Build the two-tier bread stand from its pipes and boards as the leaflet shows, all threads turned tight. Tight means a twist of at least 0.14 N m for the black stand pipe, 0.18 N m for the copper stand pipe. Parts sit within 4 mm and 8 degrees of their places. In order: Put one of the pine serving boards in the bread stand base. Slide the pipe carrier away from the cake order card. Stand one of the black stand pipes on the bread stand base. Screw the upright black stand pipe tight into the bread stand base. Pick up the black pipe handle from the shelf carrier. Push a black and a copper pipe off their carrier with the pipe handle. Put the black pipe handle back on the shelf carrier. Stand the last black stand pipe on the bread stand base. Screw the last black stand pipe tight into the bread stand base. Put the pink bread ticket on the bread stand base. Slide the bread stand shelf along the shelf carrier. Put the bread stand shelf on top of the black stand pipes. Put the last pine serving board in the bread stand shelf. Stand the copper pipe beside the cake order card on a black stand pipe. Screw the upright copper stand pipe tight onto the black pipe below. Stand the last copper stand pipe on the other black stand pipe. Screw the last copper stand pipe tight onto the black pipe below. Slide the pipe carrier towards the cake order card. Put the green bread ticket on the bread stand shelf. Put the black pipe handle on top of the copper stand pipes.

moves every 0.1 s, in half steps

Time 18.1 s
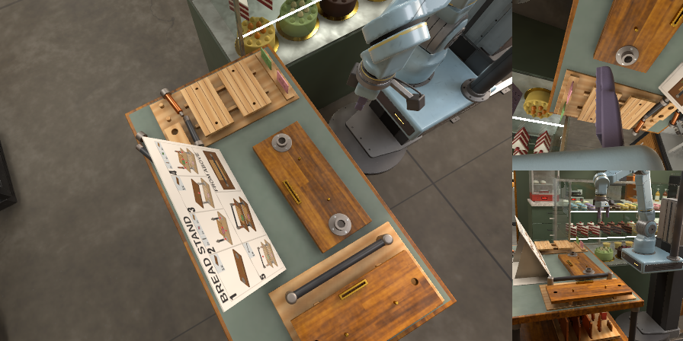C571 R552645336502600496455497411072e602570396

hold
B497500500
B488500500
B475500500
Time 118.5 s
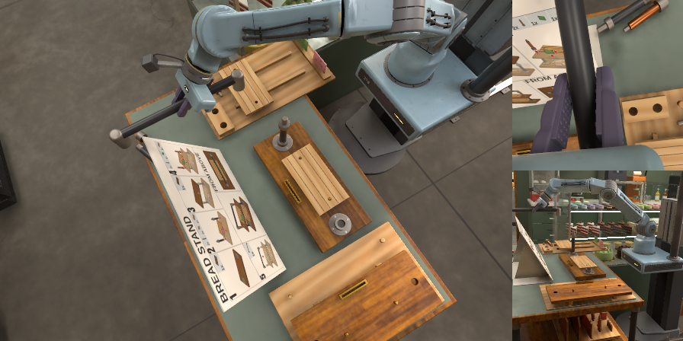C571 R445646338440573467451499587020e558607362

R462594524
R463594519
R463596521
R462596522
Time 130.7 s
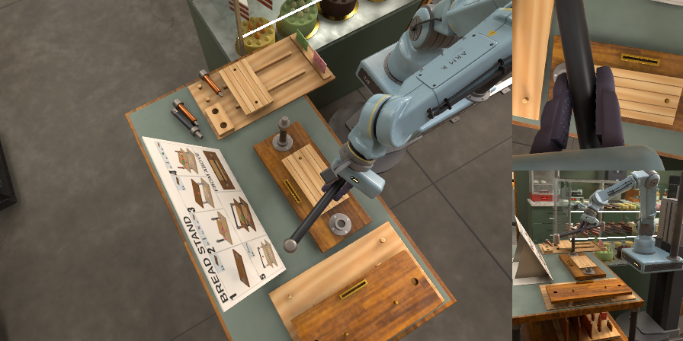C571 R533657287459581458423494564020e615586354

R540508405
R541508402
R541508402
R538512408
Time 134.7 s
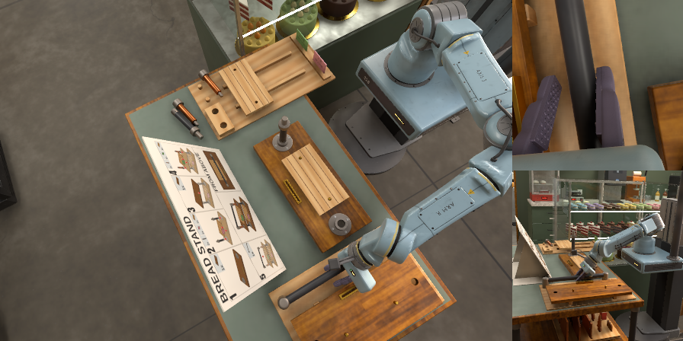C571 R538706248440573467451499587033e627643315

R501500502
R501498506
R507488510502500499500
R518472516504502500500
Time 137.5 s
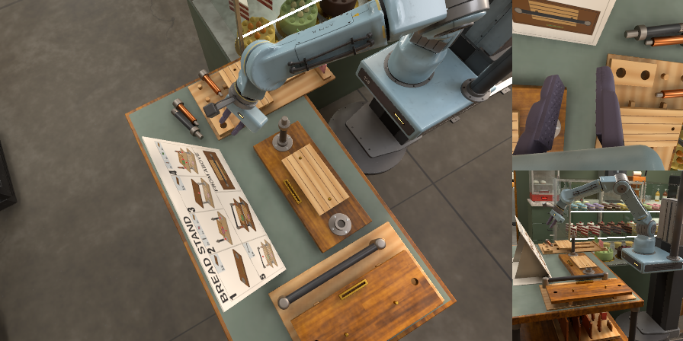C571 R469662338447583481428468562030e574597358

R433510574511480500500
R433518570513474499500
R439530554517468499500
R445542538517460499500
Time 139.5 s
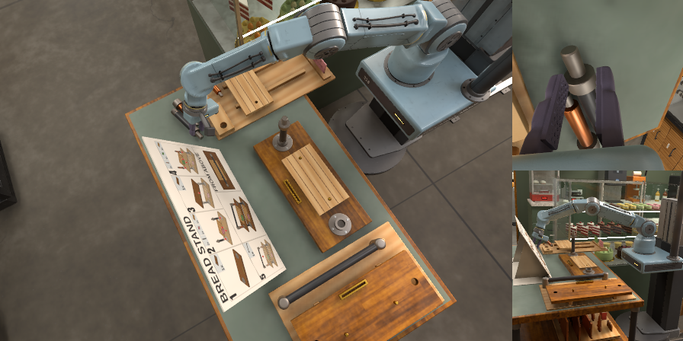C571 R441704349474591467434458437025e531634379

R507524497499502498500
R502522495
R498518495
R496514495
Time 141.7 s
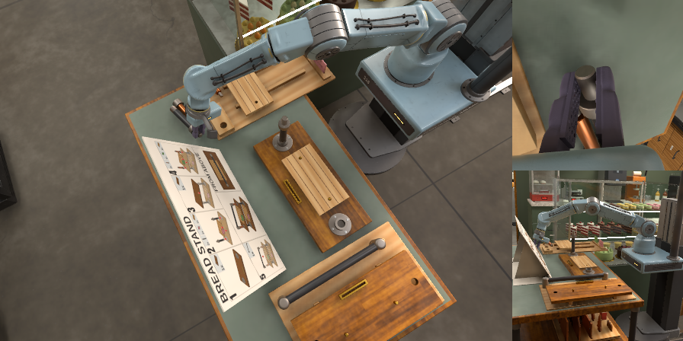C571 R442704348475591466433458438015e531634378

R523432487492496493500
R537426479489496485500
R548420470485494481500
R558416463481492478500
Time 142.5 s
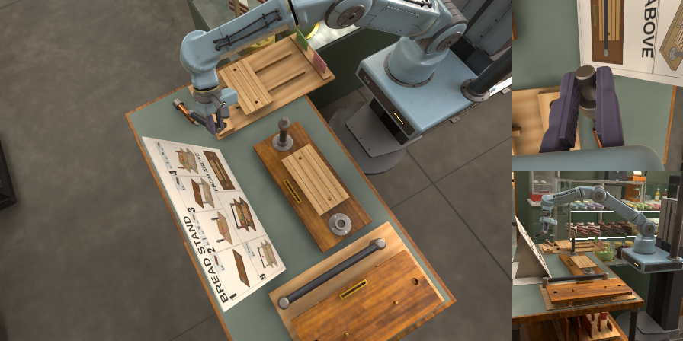C571 R466672334506583444427466441015e539615383

R577444452482492475500
R583452450481492473500
R587460445481490473500
R587466445482490475500
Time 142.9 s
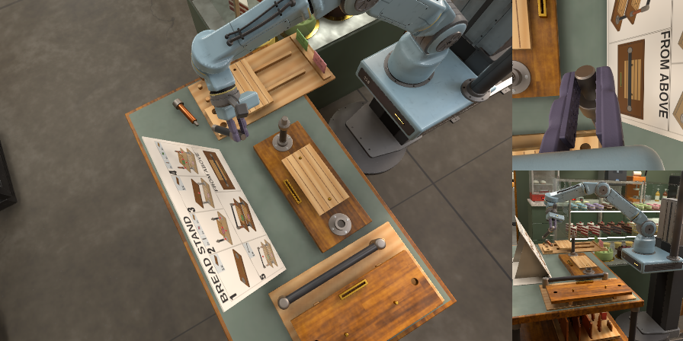C571 R484662323525572435425472440015e544607384

R589470444484492474500e520472506
R591470444483492472500e520476504
R591470444483490472500e520480500
R592468441483490472500
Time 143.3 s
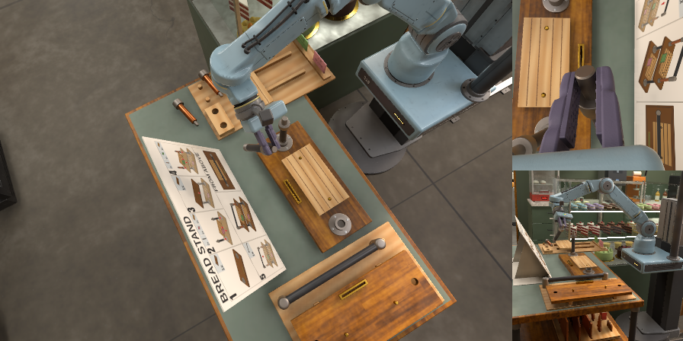C571 R504656311542557429424480438015e549602385

R593468443483490472500
R592470445484490474500
R591474444484488474500
R587480445483488472500
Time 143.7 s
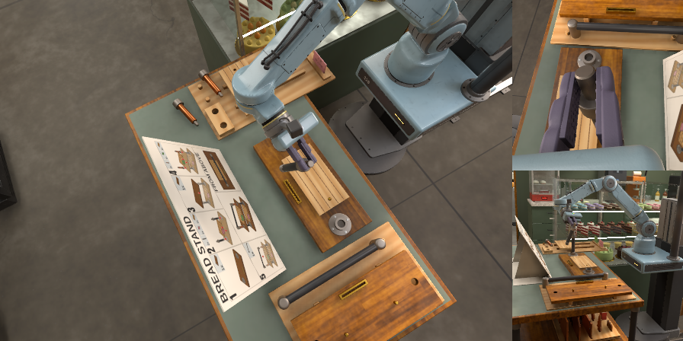C571 R524650300558538428426488434015e553599383

R584494449485488472500
R585510451486488473500
R581526450486488473500
R573540454486490473500
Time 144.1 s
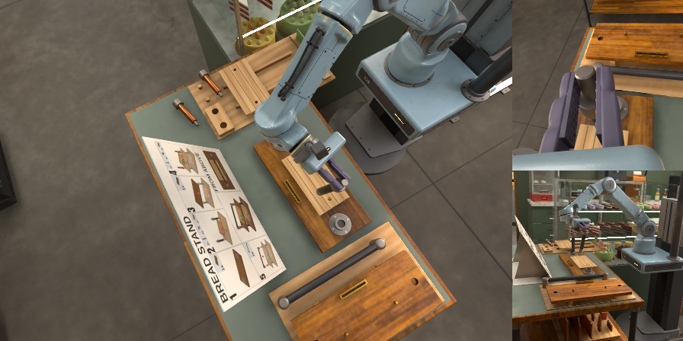C571 R542653289570517430430496429015e552602379

R569548458486490473500
R564546462487488477500
R547534472491492484500
R530522484495494489500
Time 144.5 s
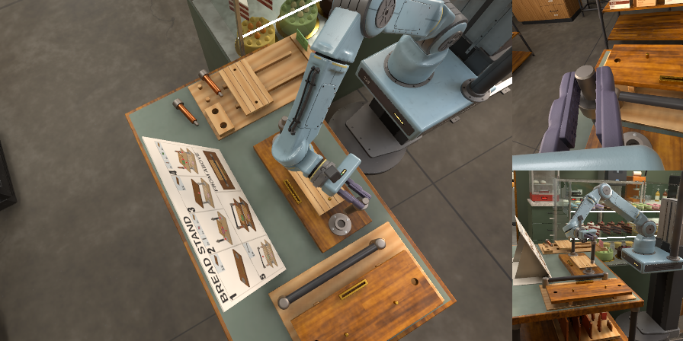C571 R553661282575502434434500425015e547611372

R513510494
hold
hold
hold
R495500494
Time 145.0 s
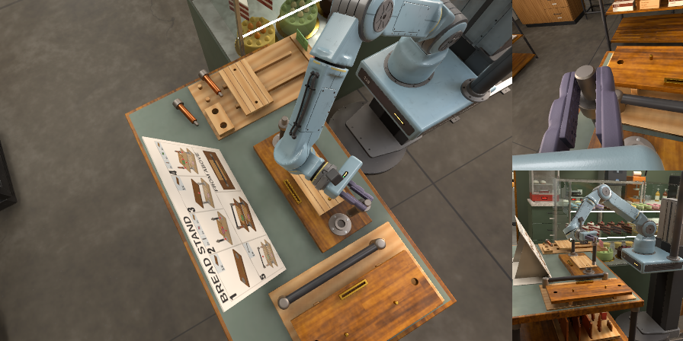C571 R555663282576500435435500424015e546613371

R487502486497500499500
R479506477
R472508473
R482512480
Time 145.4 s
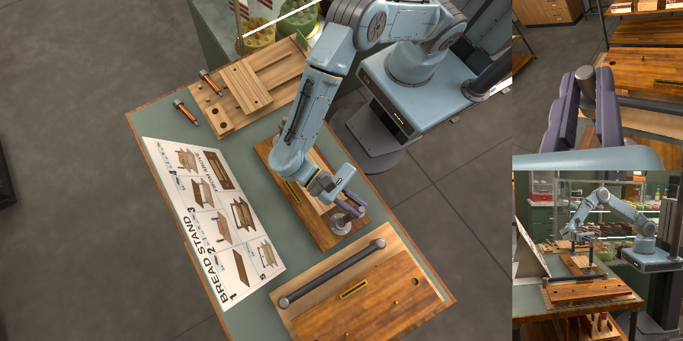C571 R550664277577499436436500423015e544618368

R491516491
hold
hold
R500500500
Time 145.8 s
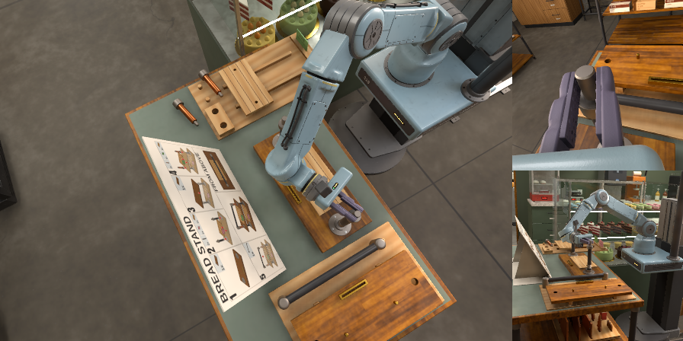C571 R549666276576499435435500424015e544620367

hold
hold
R500502500
R500506500
R500508500
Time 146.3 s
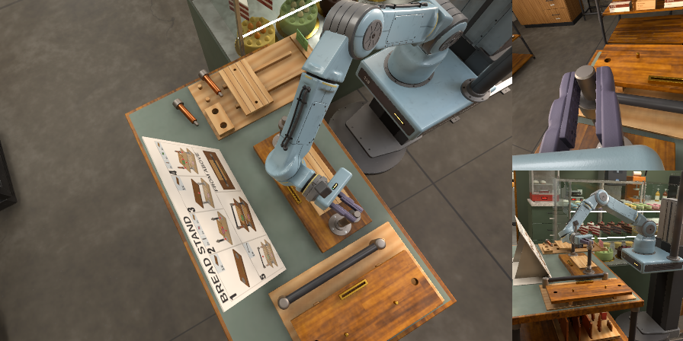C571 R549667276576499435435500424015e543621367

R500506500501500502500
R500506500
R500506500
R500506500
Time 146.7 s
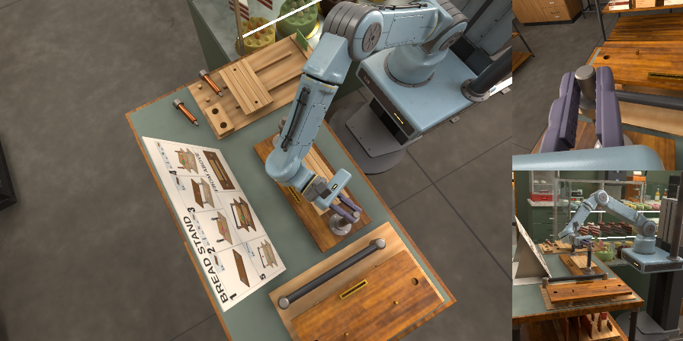C571 R549669276576500435435500424015e543621366

R501506502
R501508502
R500500500
hold
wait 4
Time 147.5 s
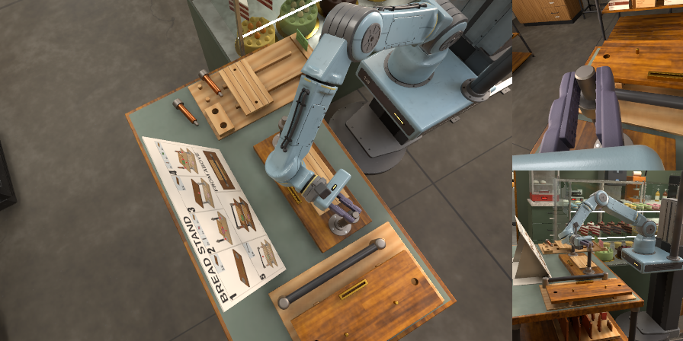C571 R549669276576500435435500424015e543622366

R500500500500500500513
hold
hold
hold
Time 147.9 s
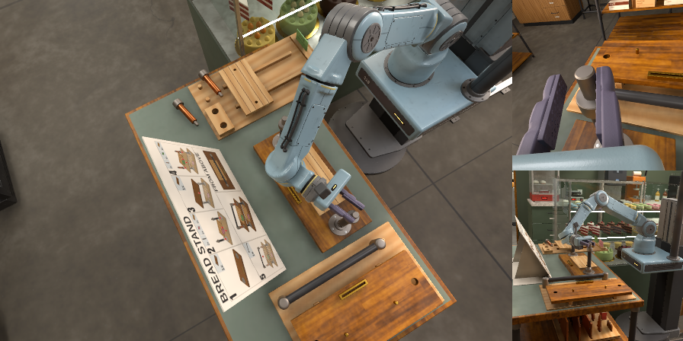C571 R549669276576500435435500424028e543622366

hold
R497498499
R493500499501500508500
R487504506502500528500
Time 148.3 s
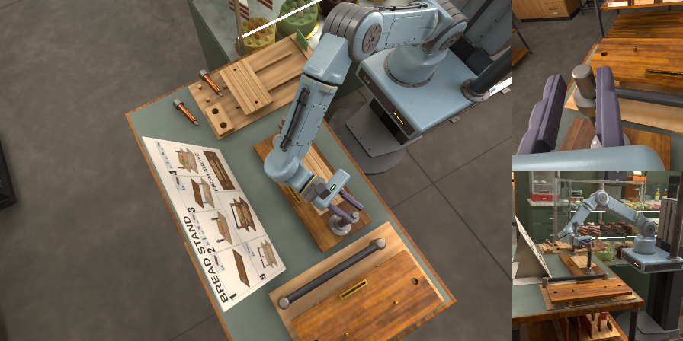C571 R548669276576502435435499424028e543622366

R482506513502498548500
R481502517503494560500
R482498515505490564515
R491486509507484565500
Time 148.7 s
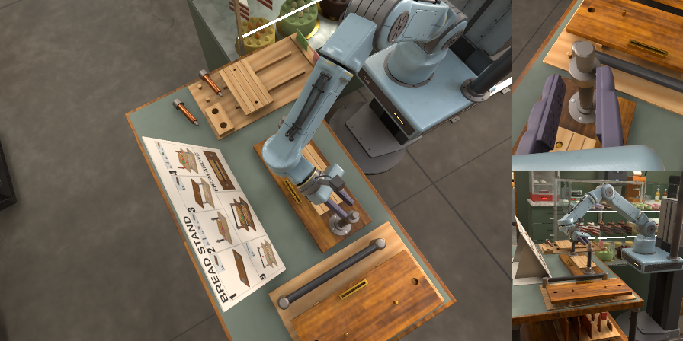C571 R544670279570538440447471420033e552611365

R499476503510480566500
R507462497510476570500
R512454492512472571500
R513454490515466568500
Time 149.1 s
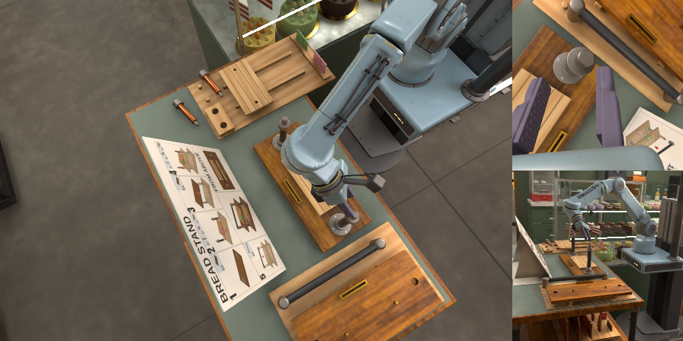C571 R546661278551574456484458411043e568599360

R513460490521462565500
R515478489523460562500
R520502486525458557500
R521526484528458553500
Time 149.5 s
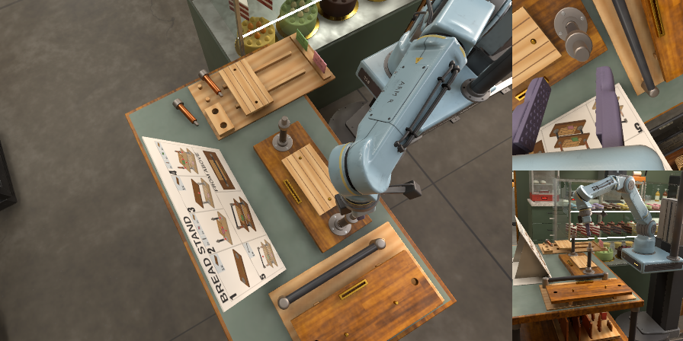C571 R549658276521596482528476407043e582596353

R521540484528462547500
R517546488524470533500
R510548493515482519500e536520462
R505546498509492509500e527516472
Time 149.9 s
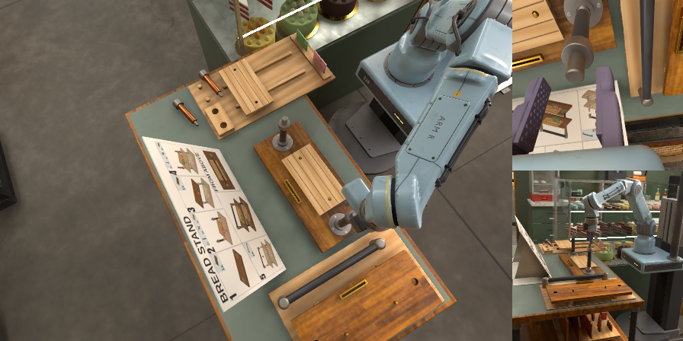C571 R552668274501600498549498413043e592600344

R504542500e518514481
R498538501e512512483
R499534498500500500500
R502526499
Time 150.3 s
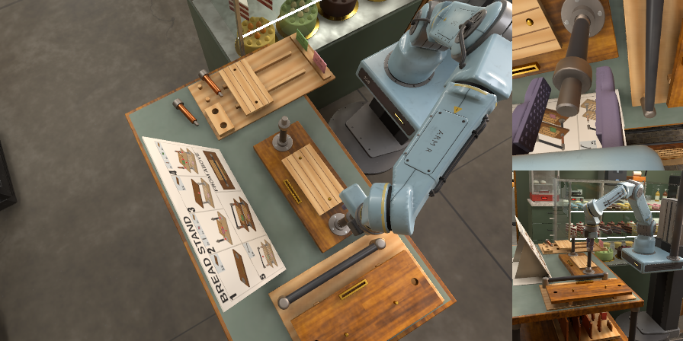C571 R552675274500600499549499413043e595602340

R501518502
hold
R500502500
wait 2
R497500503500500500497
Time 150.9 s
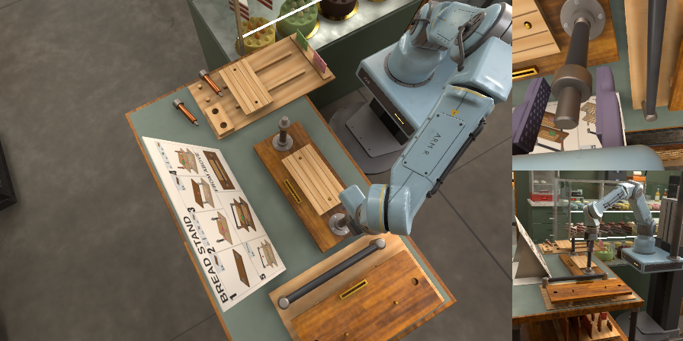C571 R552678274500600499549499413043e595603340

R494500507500500500460
R494498507500500500460
R499498503500500500467
hold
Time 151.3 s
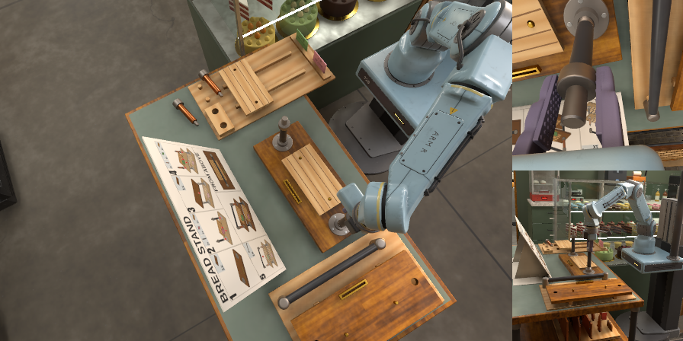C571 R552678275500600499549499413031e594603340

R500498500500506500500
R495498498500544500500
R489498496500584500500
R486498498500602500500
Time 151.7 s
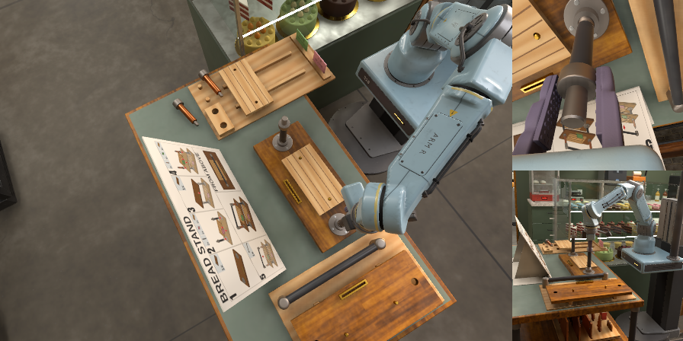C571 R550678274501600499518499402031e595604339

R486498502500604500500
R486498504500606500500
R485500507500608500500
R489500509501610502500
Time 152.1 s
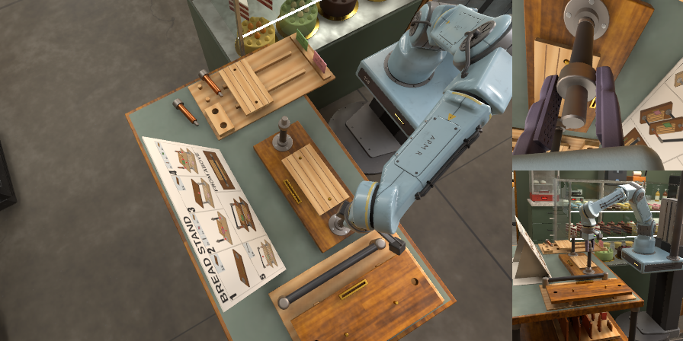C571 R548678275501600499452500412031e597606336

R490500511501612502500
R492500512500612500500
R495500513498610501500
R498500514498612501500
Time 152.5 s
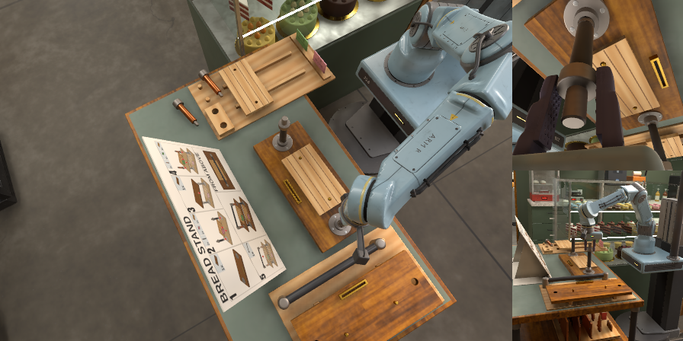C571 R546678278501600499401501488031e601607334

R500500515498608501500
R504500514500608500500
R506500513500606500500
R509500509500604500500
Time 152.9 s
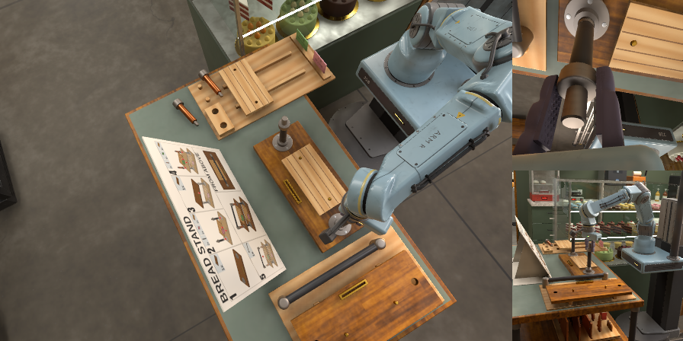C571 R547678281501600499423501563031e605607334

R510500508500608500500
R511500506500606500500e530510489
R512500503500602500500
R512500501500600500500
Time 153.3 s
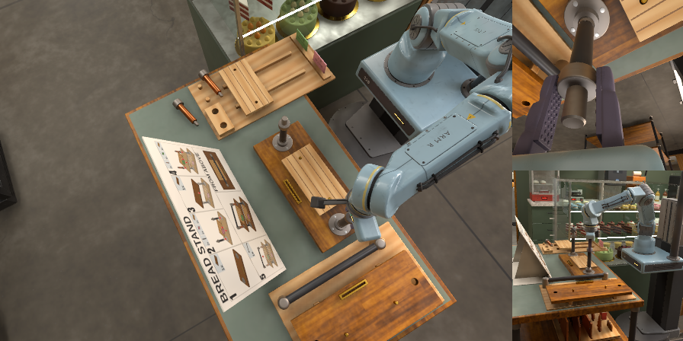C571 R549678282501600499490501600031e611608332

R513500499500602500500
R512500497500600500500
R511500495501598502500
R508500494500594500500e523524483
